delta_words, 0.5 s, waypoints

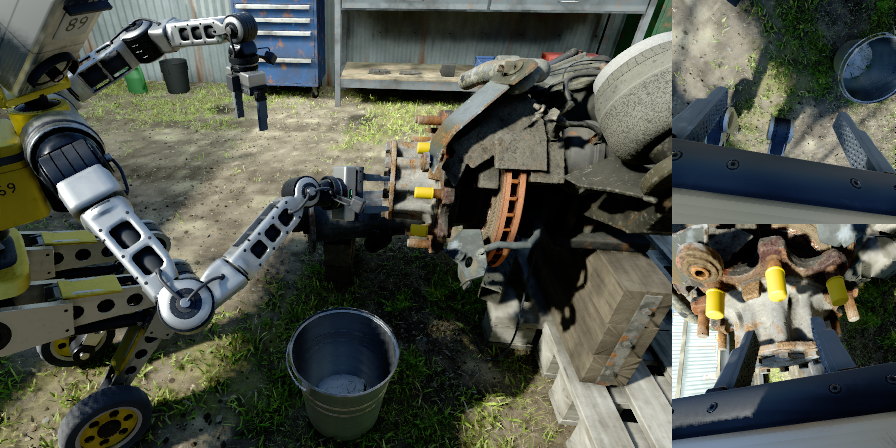R 103 451 793, 83 29 49, -3 88 -47, 55. L -215 354 1007, 0 100 0, 62 0 -78, 110. Camera 1096, 0 56 83, 100 0 0

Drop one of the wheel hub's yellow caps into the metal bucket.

R right 64 down 8 away 18 tipaway 10 cw 11 tipright 5 L right 0
